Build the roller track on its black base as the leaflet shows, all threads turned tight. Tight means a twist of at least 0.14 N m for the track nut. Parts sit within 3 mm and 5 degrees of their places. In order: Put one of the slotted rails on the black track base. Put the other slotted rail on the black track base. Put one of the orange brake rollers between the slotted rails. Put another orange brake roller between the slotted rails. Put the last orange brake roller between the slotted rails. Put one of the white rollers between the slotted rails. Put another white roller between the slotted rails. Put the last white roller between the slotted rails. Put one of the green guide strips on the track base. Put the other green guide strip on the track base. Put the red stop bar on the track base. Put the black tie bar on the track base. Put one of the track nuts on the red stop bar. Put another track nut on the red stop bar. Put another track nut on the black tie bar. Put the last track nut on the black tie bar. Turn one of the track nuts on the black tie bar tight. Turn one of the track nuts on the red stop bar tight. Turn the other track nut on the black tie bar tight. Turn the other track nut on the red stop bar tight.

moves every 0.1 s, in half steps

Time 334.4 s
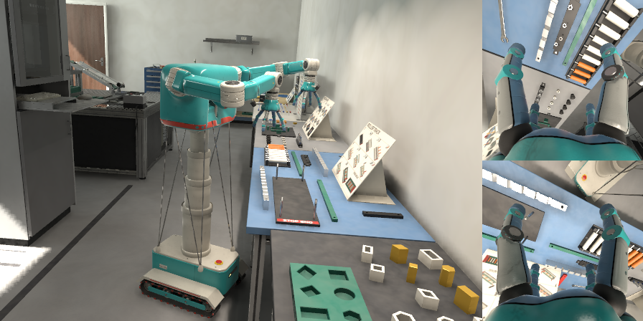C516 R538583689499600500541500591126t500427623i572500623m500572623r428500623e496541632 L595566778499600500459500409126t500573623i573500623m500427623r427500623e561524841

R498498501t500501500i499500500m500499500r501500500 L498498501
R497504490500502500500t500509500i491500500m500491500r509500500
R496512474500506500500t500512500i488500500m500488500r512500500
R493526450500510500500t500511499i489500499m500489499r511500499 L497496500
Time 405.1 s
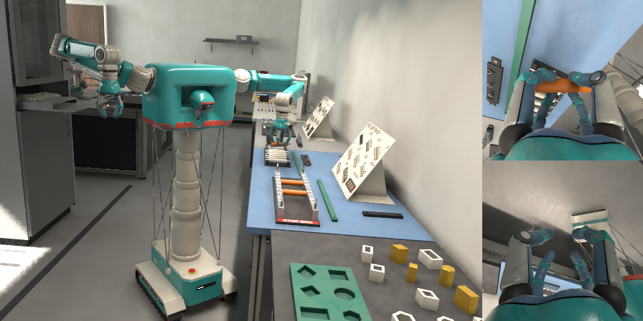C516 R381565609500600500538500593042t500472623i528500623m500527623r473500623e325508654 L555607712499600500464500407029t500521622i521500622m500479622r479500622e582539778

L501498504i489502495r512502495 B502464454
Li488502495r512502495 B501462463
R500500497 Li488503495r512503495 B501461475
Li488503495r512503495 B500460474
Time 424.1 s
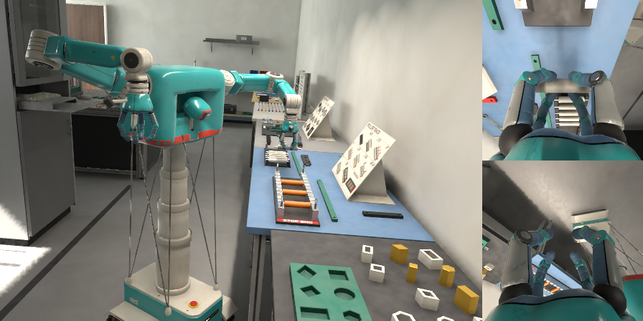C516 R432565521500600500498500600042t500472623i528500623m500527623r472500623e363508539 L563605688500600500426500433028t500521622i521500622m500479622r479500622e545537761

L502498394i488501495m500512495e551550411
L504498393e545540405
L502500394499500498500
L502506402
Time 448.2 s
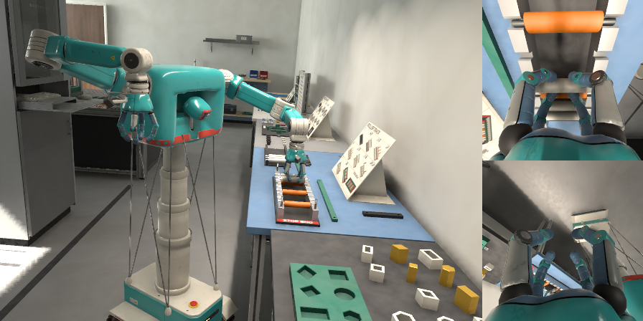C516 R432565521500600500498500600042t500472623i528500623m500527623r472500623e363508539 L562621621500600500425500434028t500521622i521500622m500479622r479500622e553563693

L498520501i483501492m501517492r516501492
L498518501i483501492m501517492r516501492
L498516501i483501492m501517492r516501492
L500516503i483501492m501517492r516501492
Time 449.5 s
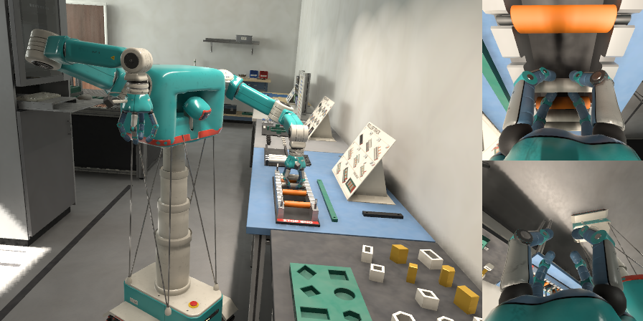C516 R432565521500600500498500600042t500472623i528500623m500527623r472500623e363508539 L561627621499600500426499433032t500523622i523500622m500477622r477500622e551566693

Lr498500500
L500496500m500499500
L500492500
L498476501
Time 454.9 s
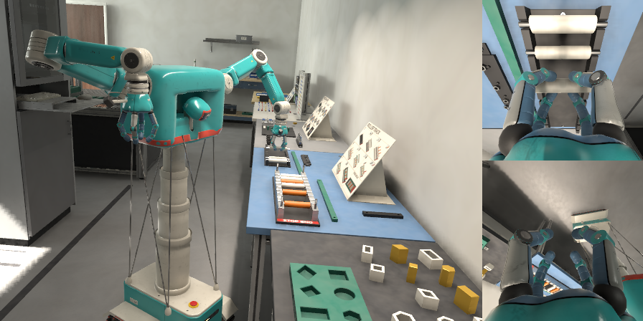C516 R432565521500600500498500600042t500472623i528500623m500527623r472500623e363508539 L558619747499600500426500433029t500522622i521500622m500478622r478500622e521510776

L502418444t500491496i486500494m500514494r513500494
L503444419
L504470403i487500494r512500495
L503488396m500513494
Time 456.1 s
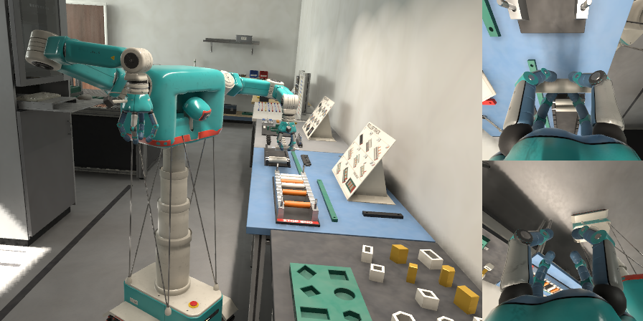C516 R432565521500600500498500600042t500472623i528500623m500527623r472500623e363508539 L560605685500600501426500433028t500521622i521500622m500479622r479500622e548547756

L501496396
L501496396t500491496i486500493m500515493r514500494
L501496396497500500500
L501498396
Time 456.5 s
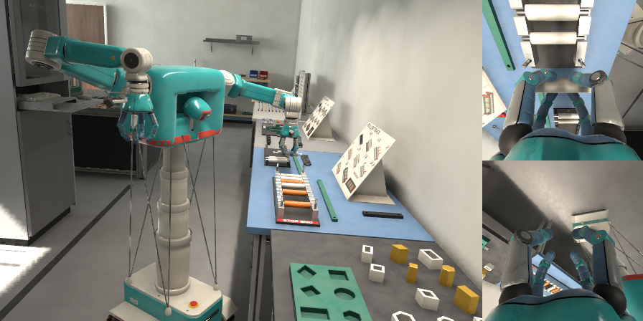C516 R432565520500600500498500600042t500472623i528500623m500527623r472500623e363508539 L560605662500600500426500433028t500521622i521500622m500479622r479500622e556555735

L501498396
L501498396
L502496394
L502496394
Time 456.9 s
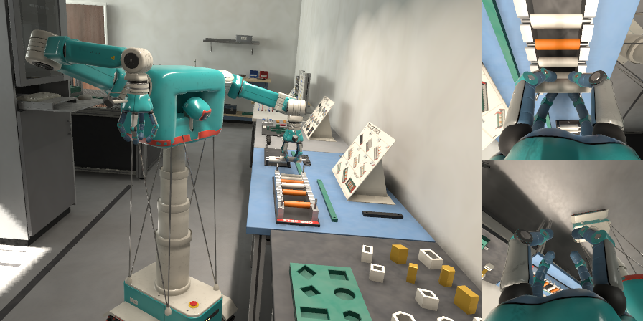C516 R432565521500600500498500600042t500472623i528500623m500527623r472500623e363508539 L560605639499600500426500433028t500521622i521500622m500479622r479500622e558558712

L502498397
L501504403
L501514413
L502524434
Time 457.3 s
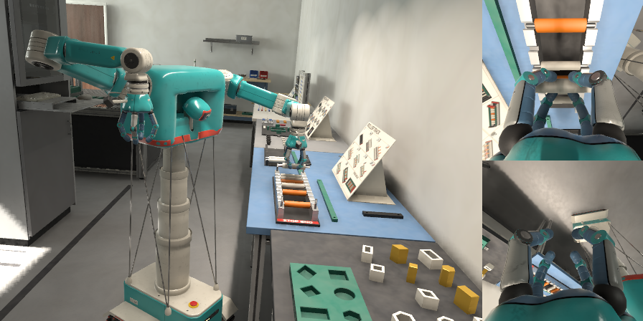C516 R432565520500600500498500600042t500472623i528500623m500527623r472500623e363508539 L561607618499600500426499433028t500521622i521500622m500479622r479500622e554557690

L502532459
L501538477
L499540486
L500538493
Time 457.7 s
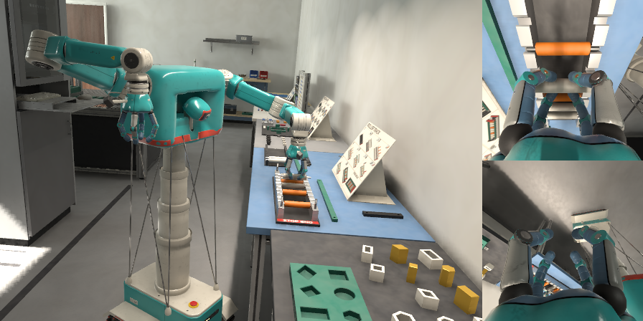C516 R432565521500600500498500600042t500472623i528500623m500527623r472500623e363508539 L561616611499600500426499433028t500521622i521500622m500479622r479500622e550560683

L498532497
L498520501
L498506501502500499500
hold
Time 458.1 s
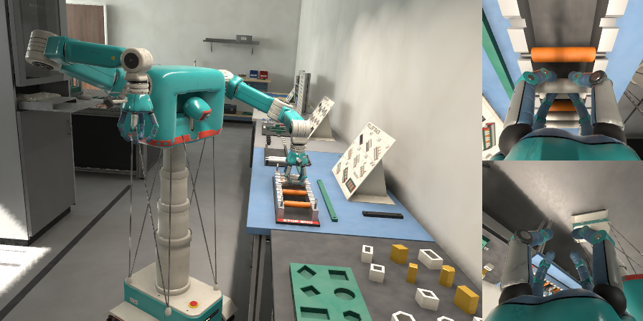C516 R432565521500600500498500600042t500472623i528500623m500527623r472500623e363508539 L561621611499600500426500433028t500521622i521500622m500479622r479500622e549562682

hold
L500506503498500501500
L500514503
L498518501
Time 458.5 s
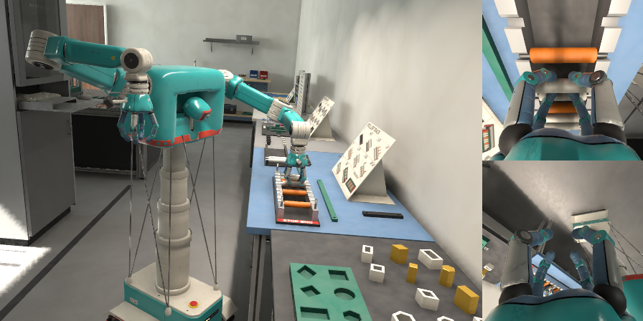C516 R432565521500600500498500600042t500472623i528500623m500527623r472500623e363508539 L561623611499600500426499433028t500521622i521500622m500479622r479500622e549563682

L497516500
L498516501i486500495m501515494
L501516502
hold
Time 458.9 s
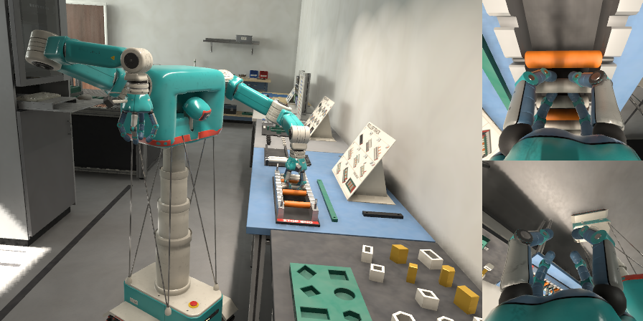C516 R432565521500600500498500600042t500472623i528500623m500527623r472500623e363508539 L561627611499600500426499433028t500521622i521500623m500479622r479500622e548565682

hold
Li487500494m501514494r513500494
Lt500492496m501513494
L498498501t500494498i491500496m501510496r509500496
Lt500498499i497500499m500503499r503500499
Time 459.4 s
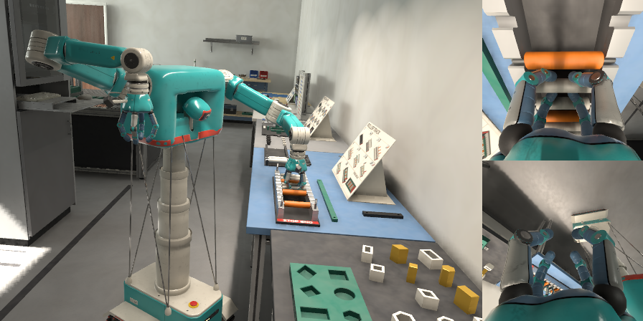C516 R432565521500600500498500600042t500472623i528500623m500527623r472500623e363508539 L561627611499600500426499433029t500521622i521500623m500479623r479500622e548565682

L498496501t500501500i501500500m500499500r499500500
Lt500502500i502500500m500498500r498500500
Lt500503500i503500500m500497500r497500500
Lt500503500i503500500m500497500
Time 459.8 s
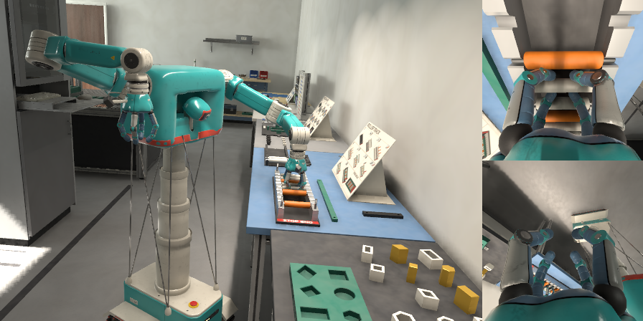C516 R432565521500600500498500600042t500472623i528500623m500527623r472500623e363508539 L561627611499600500426499433034t500524622i523500623m500476623r476500622e548565682

Lr498500500
Lt500501500i502500500r499500500
L500494500
L498474501t500499500
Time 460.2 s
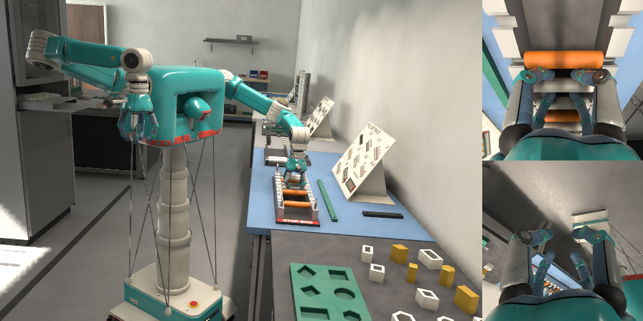C516 R432565521500600500498500600042t500472623i528500623m500527623r472500623e363508539 L561627611499600500426499433038t500526622i525500623m500474623r474500622e548565682

L498454507t500499500i502500500m500499500
L498438528t500501500r499500500
L498434558m500499500r498500500e530486562
L499454587t500502500i501500500m500499500
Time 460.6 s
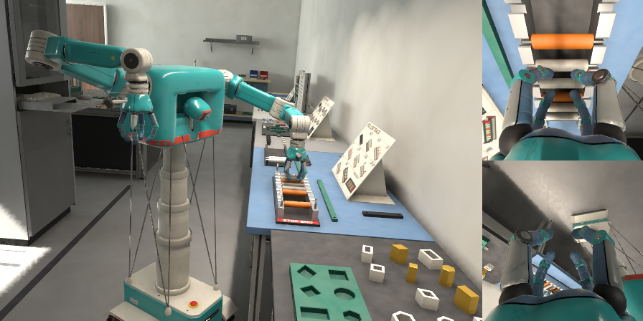C516 R432565520500600500498500600042t500472623i528500623m500527623r472500623e363508539 L561615617499600500426499433039t500526622i527500623m500473623r474500622e552561690

L499482604t500502501m500499500r499500501
L497496611r499500501
L497498611
L497498611
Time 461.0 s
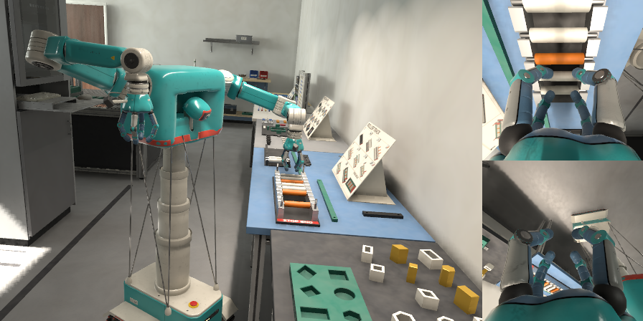C516 R432565520500600500498500600042t500472623i528500623m500527623r472500623e363508539 L561613640500600500426500433042t500528623i528500623m500472623r472500623e557561713

L497498611
L497498611
L495498612
L493496612
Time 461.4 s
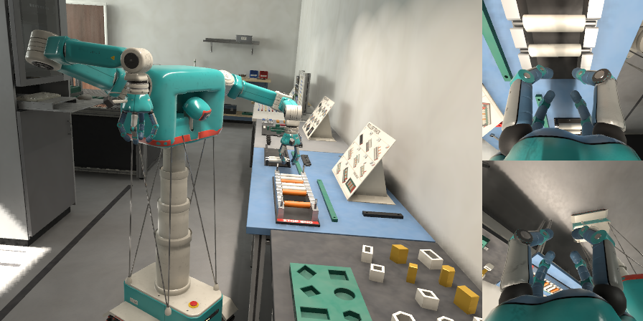C516 R432565521500600500498500600042t500472623i528500623m500527623r472500623e363508539 L561613664500600500426500433042t500528623i528500623m500472623r472500623e554558737

L491496610
L489498610
L486498609
L485498612
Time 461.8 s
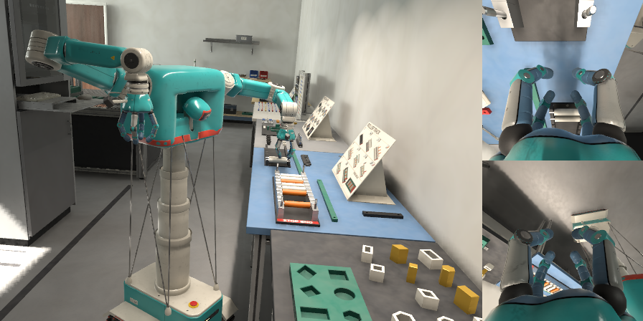C516 R432565521500600500498500600042t500472623i528500623m500527623r472500623e363508539 L558613688500600500426500433042t500528623i528500623m500472623r472500623e546548759

L487496611
L490498611
L494498611
L501498613
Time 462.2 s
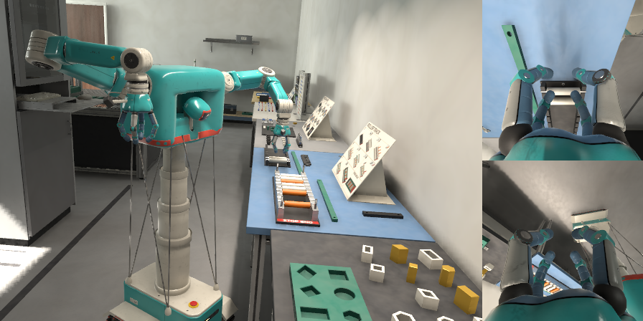C516 R432565521500600500498500600042t500472623i528500623m500527623r472500623e363508539 L556614712500600500426500433042t500528623i528500623m500472623r472500623e533530774

L503500612
L505508605
L507518594
L503530562
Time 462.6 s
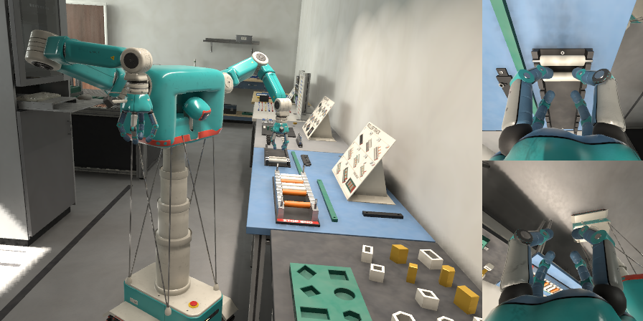C516 R432565521500600500498500600042t500472623i528500623m500527623r472500623e363508539 L557616734499600500426499433042t500528623i528500623m500472623r472500623e524514777

L500536527
L499524508
L500508503
hold
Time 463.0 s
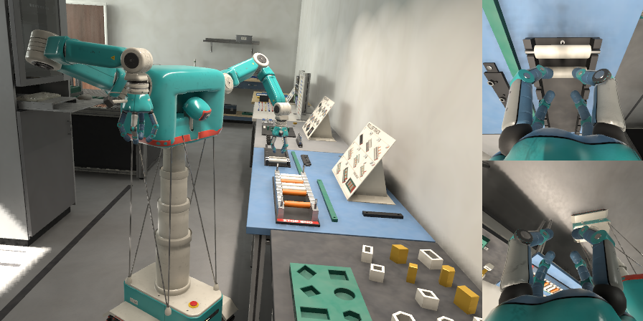C516 R432565521500600500498500600042t500472623i528500623m500527623r472500623e363508539 L557621738499600500426499433042t500528623i528500623m500472623r472500623e524516777

hold
L500510500
L500522500501498502500
L500532503
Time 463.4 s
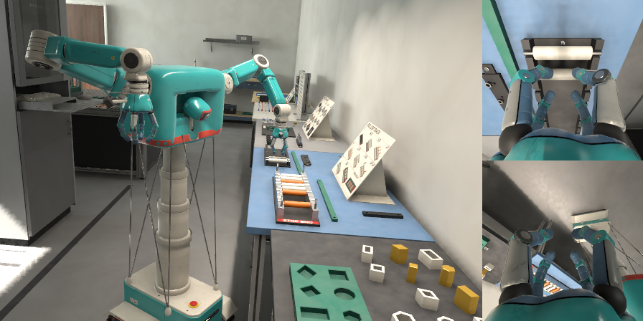C516 R432565521500600500498500600042t500472623i528500623m500527623r472500623e363508539 L557624738499600500426499433042t500528623i528500623m500472623r472500623e525519777

L500534503
L500530500
L499524498t500495500i496500500m500504500r505500500
L500514500t500494500m500505500
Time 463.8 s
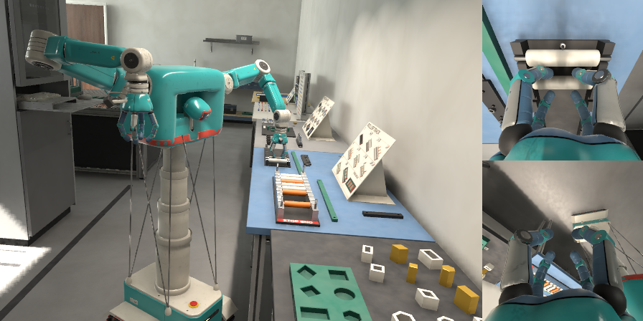C516 R432565521500600500498500600042t500472623i528500623m500527623r472500623e363508539 L557631738498600500426499432040t500527623i527500623m500473623r473500623e527525778

L500508500i496500500r505500500
Lt500497499i497500499m500504499r504500499
Lt500492497i489500496m500511496r512500495
Lt500488495i484500493m500517493r518500492
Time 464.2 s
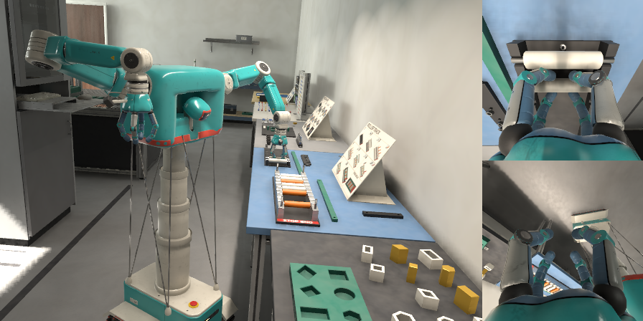C516 R432565521500600500498500600042t500472623i528500623m500527623r472500623e363508539 L558632738498600500426499432030t500522623i522500622m500478622r478500623e527527778

Lt500492497i489500496m500511496r512500495
Lt500494497i491500497m500508497r510500496
Li493500497m500507497r508500497
L498492501t500496498i494500498m500505498r507500498
L500474500r506500498
L497454492t500495498m500506497r508500497
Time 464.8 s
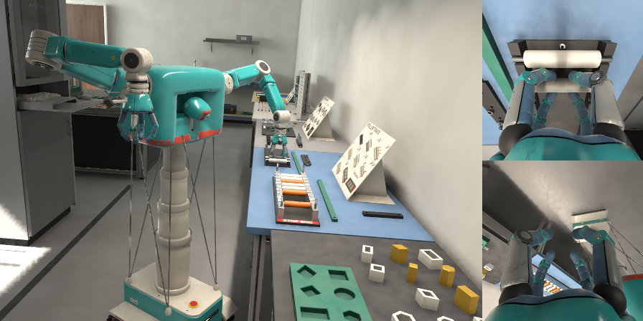C516 R432565521500600500498500600042t500472623i528500623m500527623r472500623e363508539 L557630738498600500426499432030t500522623i522500622m500478622r478500623e527525778

L482446466m500507497
L467448438t500494498i492500497m500508497r509500496
L459462416497500500500t500493497i490500496m500510496r511500495
L452476404t500491496i488500495m500511495r512500494
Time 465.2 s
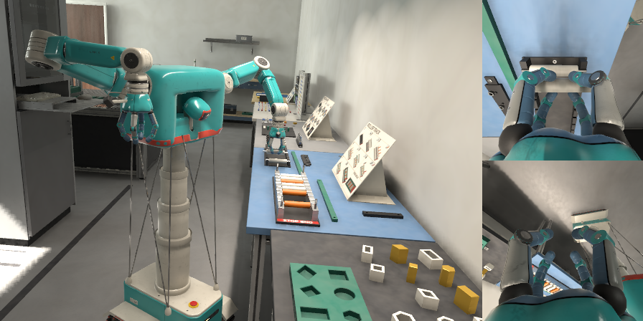C516 R432565521500600500498500600042t500472623i528500623m500527623r472500623e363508539 L552620726499600500426499432029t500521623i522500622m500479622r478500622e527521777

L450482401m500512495r513500495
L451482399
L456482399t500491496i487501494m500512495r513501494
L459482396
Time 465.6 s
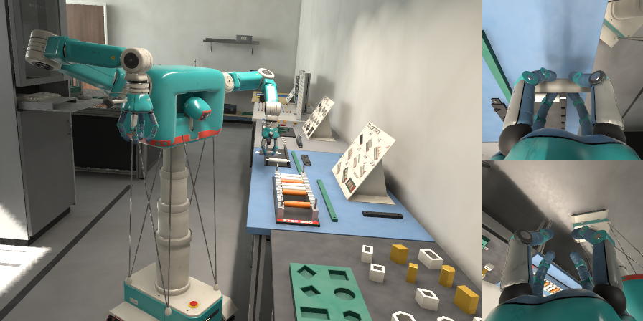C516 R432565521500600500498500600042t500472623i528500623m500527623r472500623e363508539 L541617705499600499426499432028t500521622i521500622m500479622r479500622e535538773

L463482396e559594422
L467482393
L469482394i487501495m500513495r514501494
L469482394t500490496i487501494r514501494
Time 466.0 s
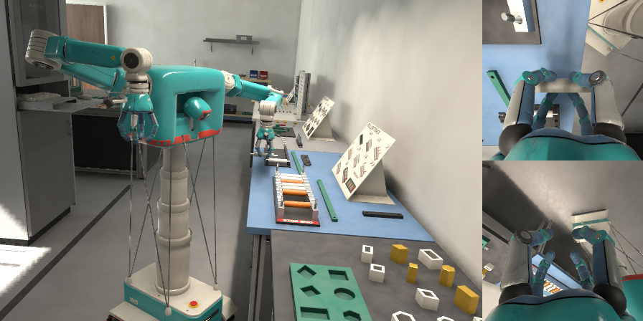C516 R432565521500600500498500600042t500472623i528500623m500527623r472500623e363508539 L534613682500600499426499432028t500521622i521500622m500479622r479500622e547557754

L473482391i487501494r514501494
L475484392i487501494r514501494
L477484393
L477486393t500492496i488501495m500512495r513501495
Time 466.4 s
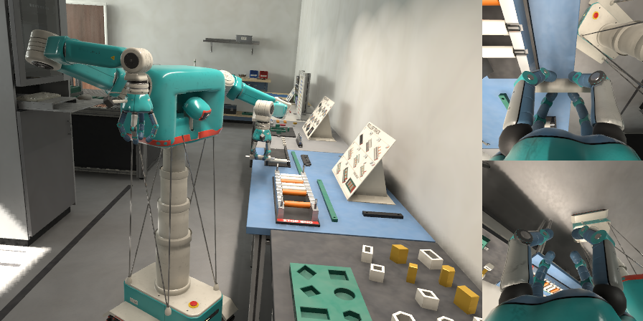C516 R432565521500600500498500600042t500472623i528500623m500527623r472500623e363508539 L529610659500600499427499432028t500521622i521500622m500479622r479500622e554566727

L477492400e511488386
L480500411i489501495m500511495r512501495e506482404
L488516442i489501495r513501494
L493528473t500491496i487501495m500513494r514501494
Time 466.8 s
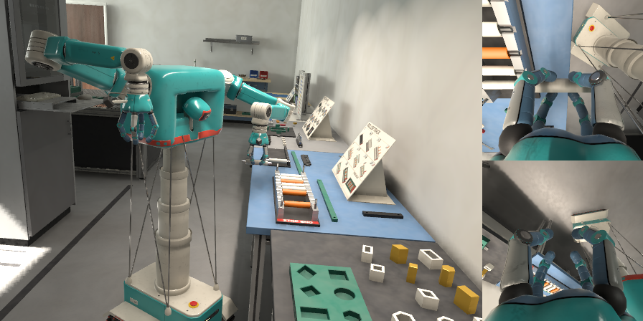C516 R432565520500600500498500600042t500472623i528500623m500527623r472500623e363508539 L525611640499600500426499432028t500521622i521500622m500479622r479500622e555565707

L498520494t500490496i487501494r515501493
L500506500i486501494m500514494r515501494
Li486501494r515501494
Li486501494m500513494r514501494
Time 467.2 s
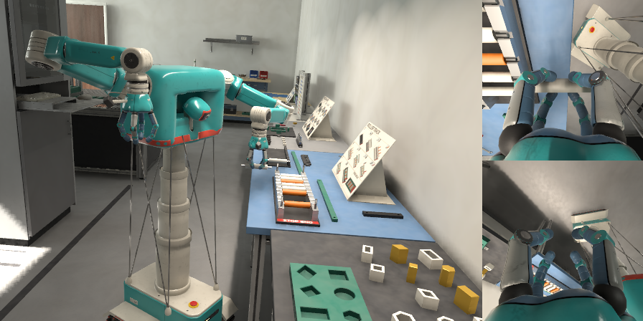C516 R432565520500600500498500600042t500472623i528500623m500527623r472500623e363508539 L525614639499600499426499432028t500521622i521500622m500479622r479500622e554567706

Lt500491496i487501495r514501494 B500500499
Li488501495m500512495r513501494 B500500490
Li488501495r513501494 B500500474
R496498501 L497496500i488501495r513501494 B500500456
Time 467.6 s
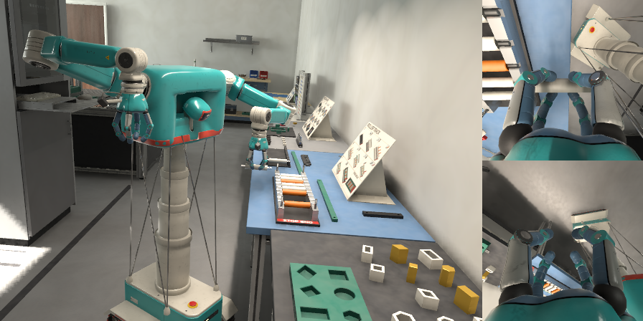C516 R426565521500600500503500600042t500472623i528500623m500527623r472500623e359509541 L524614636499600499423499436028t500521622i521500622m500479622r479500622e556567703

Lt500492497i488502495m500511495r512502495 B500498443
R497498500 L499498498i488502495r512502495 B500497437
Li488502495r512502494 B500496435
R498498501 Li489502496r512502495 B501494440
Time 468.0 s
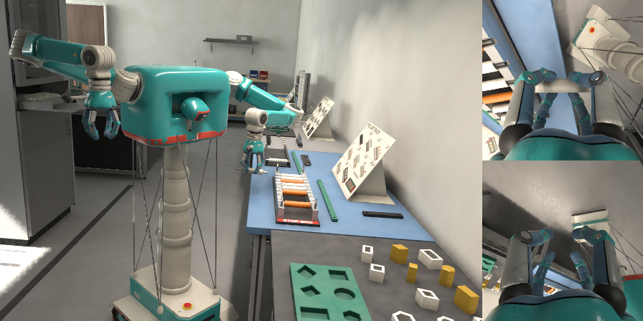C516 R402565526500600500521500598042t500472623i528500623m500527623r472500623e341508558 L519614621499600499413499450028t500521622i521500622m500479622r479500622e562567683

Li489502495r512502495 B501492453
Li489502496m500510496r511502496 B500490471
R503498500 Li489502496r511502496 B501489488
R504496502 L501496504i489502496r511502496 B510488495
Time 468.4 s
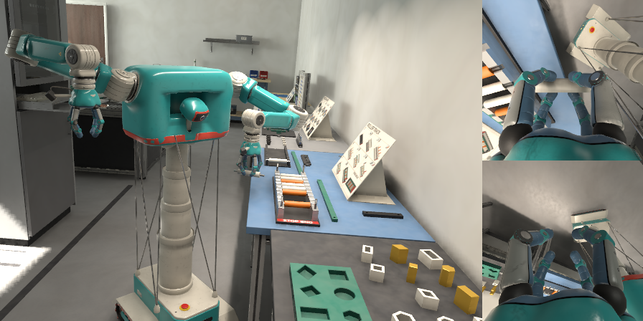C516 R392565530500600500529500596042t500472623i528500623m500527623r472500623e332508568 L516614614499600499409499458028t500521622i522500622m500479622r478500623e564567670

Lt500493497i490502496r511502495 B524488503
Li490502496r511502495 B539489516
Li490502496m500509496r511502496 B549491522
Li490502496r510502496 B554492522
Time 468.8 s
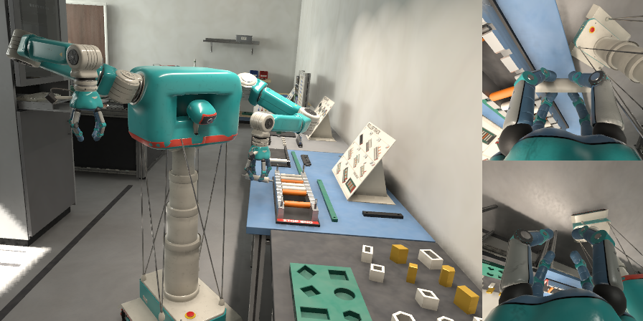C516 R400565516500600500531500595042t500472623i528500623m500527623r472500623e338508559 L526614598499600500408499460029t500521622i522500622m500479622r478500623e574567654

Li490502496r510502496 B553493522
Li490502496r510502496 B547493522
Li490502496r510502496 B536494523
R498496504 Li490502496r511502496 B522494523
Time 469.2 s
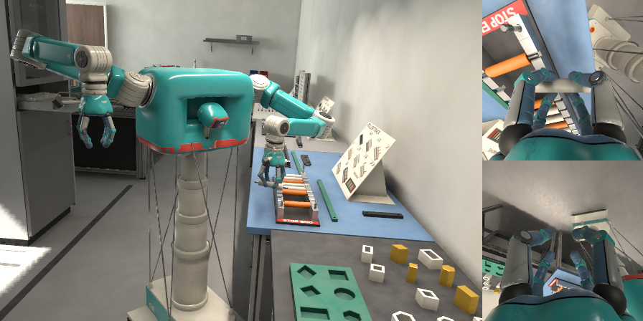C516 R411565502500600500531500595042t500472623i528500623m500527623r472500623e349508544 L537614583499600500408499460029t500521622i522500622m500479622r478500623e586567638

Li490502496r511502496 B509494528
R495496506 Li490502496r511502496 B502495533
Li490502496r511502496 B500496538
Li490502496r511502495 B500497550
